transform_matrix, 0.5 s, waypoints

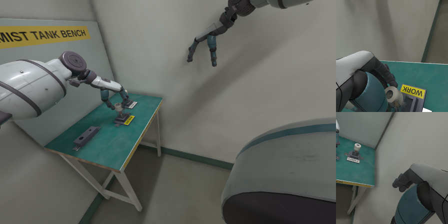R 517 -658 1105, 0 0 -100, 100 0 0, 119, tips 21 -14 152, 30 130 154, 6 130 155. L 776 -266 904, 1 -1 -100, 32 95 -1, 31, tips 23 -33 153, 34 -83 154, 9 -85 154. Base. Camera 232 -65 1251, 52 -60 -61, -75 -66 0
right matrix: 0.000 1.000 0.000 0.517 1.000 0.000 -0.002 -0.658 -0.002 0.000 -1.000 1.105; gripper: 0.119; thumb: 0.021 -0.014 0.152; index: 0.030 0.130 0.154; middle: 0.006 0.130 0.155
left matrix: -0.946 0.323 0.008 0.776 0.323 0.946 -0.011 -0.266 -0.011 -0.008 -1.000 0.904; gripper: 0.031; thumb: 0.023 -0.033 0.153; index: 0.034 -0.083 0.154; middle: 0.009 -0.085 0.154
base: 0.000 0.000 0.000

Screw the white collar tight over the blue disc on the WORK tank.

right matrix: 0.000 1.000 0.000 0.517 1.000 0.000 0.000 -0.658 0.000 0.000 -1.000 1.104
left matrix: -0.887 0.462 0.000 0.776 0.462 0.887 -0.001 -0.267 -0.001 -0.001 -1.000 0.902; gripper: 0.033; thumb: 0.023 -0.032 0.153; index: 0.034 -0.085 0.154; middle: 0.009 -0.086 0.154
base: 0.000 0.000 -0.001
